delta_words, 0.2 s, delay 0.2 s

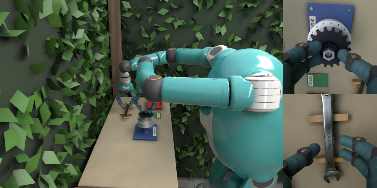R -97 595 1268, 0 100 -1, -100 0 7, 28, tips 0 -23 145, 12 22 147, -12 22 147. L 16 516 1035, 1 100 0, -100 1 8, 23, tips 0 20 145, 12 -20 147, -12 -19 146. Base. Camera 652, 0 39 92, 100 1 0

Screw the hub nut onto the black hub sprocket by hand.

R right 0 open 1t500499500i500500500m500500500 L right 1 near 1 ccw 53 close 1t500500500i500500500m500500500 B500500500
